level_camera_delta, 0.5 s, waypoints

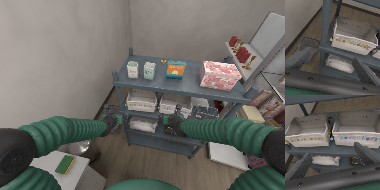R 163 608 443, -5 63 78, 100 -1 7, 110. L -158 607 444, 5 63 78, 100 1 -8, 110. Base. Head 0 45. Camera 931, 0 70 71, 100 0 0

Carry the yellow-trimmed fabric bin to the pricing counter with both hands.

R507523488507489502500 L493524487507511499500 B500500500 E501500
